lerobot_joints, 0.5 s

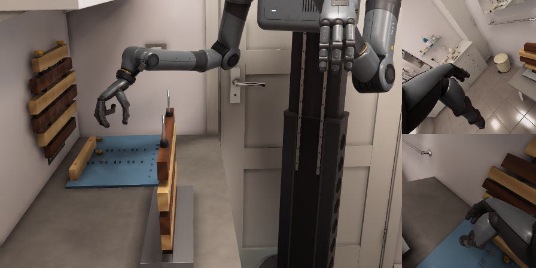R joints -15 16 17 109 22 -61 27, 450 -465 205, 14 27 -95, 81 -59 -5, 41, tips 17 18 124, 26 75 125, 6 76 125, -13 40 67. L joints 21 8 -12 128 -10 -115 30, 509 216 464, 0 0 -100, -94 -33 0, 96, tips 17 13 122, 29 -106 123, 6 -107 125, -18 -107 121. Torso joints 896. Camera 1424 490 627, -79 -51 -33, -54 84 -2
{"right_j1.pos": -15.1, "right_j2.pos": 16.3, "right_j3.pos": 17.3, "right_j4.pos": 108.7, "right_j5.pos": 21.7, "right_j6.pos": -60.8, "right_j7.pos": 27.5, "right_grip.pos": 43, "right_thumb_x.pos": 16.8, "right_thumb_y.pos": 17.9, "right_thumb_z.pos": 123.7, "right_index_x.pos": 26.1, "right_index_y.pos": 74.9, "right_index_z.pos": 124.6, "right_middle_x.pos": 5.6, "right_middle_y.pos": 75.5, "right_middle_z.pos": 124.6, "right_ring_x.pos": -13.1, "right_ring_y.pos": 40.2, "right_ring_z.pos": 66.9, "left_j1.pos": 20.5, "left_j2.pos": 7.9, "left_j3.pos": -11.8, "left_j4.pos": 128.1, "left_j5.pos": -10.2, "left_j6.pos": -115.2, "left_j7.pos": 30.3, "left_grip.pos": 100, "left_thumb_x.pos": 16.9, "left_thumb_y.pos": 12.7, "left_thumb_z.pos": 122.0, "left_index_x.pos": 29.1, "left_index_y.pos": -106.0, "left_index_z.pos": 123.5, "left_middle_x.pos": 5.6, "left_middle_y.pos": -106.9, "left_middle_z.pos": 124.6, "left_ring_x.pos": -18.0, "left_ring_y.pos": -107.0, "left_ring_z.pos": 121.0, "t1.pos": 896.1}

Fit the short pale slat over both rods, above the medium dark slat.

{"right_j1.pos": -11.6, "right_j2.pos": 18.5, "right_j3.pos": 24.6, "right_j4.pos": 90.7, "right_j5.pos": 18.6, "right_j6.pos": -49.9, "right_j7.pos": 29.1, "right_grip.pos": 41, "right_thumb_x.pos": 16.8, "right_thumb_y.pos": 18.9, "right_thumb_z.pos": 123.7, "right_index_x.pos": 26.1, "right_index_y.pos": 75.9, "right_index_z.pos": 124.7, "right_middle_x.pos": 5.6, "right_middle_y.pos": 74.5, "right_middle_z.pos": 124.6, "right_ring_x.pos": -13.1, "right_ring_y.pos": 40.2, "right_ring_z.pos": 66.3, "left_j1.pos": 20.5, "left_j2.pos": 7.9, "left_j3.pos": -11.8, "left_j4.pos": 128.1, "left_j5.pos": -10.2, "left_j6.pos": -115.2, "left_j7.pos": 30.3, "left_grip.pos": 100, "left_thumb_x.pos": 16.9, "left_thumb_y.pos": 12.7, "left_thumb_z.pos": 122.0, "left_index_x.pos": 29.1, "left_index_y.pos": -106.0, "left_index_z.pos": 123.5, "left_middle_x.pos": 5.6, "left_middle_y.pos": -106.9, "left_middle_z.pos": 124.6, "left_ring_x.pos": -18.0, "left_ring_y.pos": -107.0, "left_ring_z.pos": 121.0, "t1.pos": 896.1}
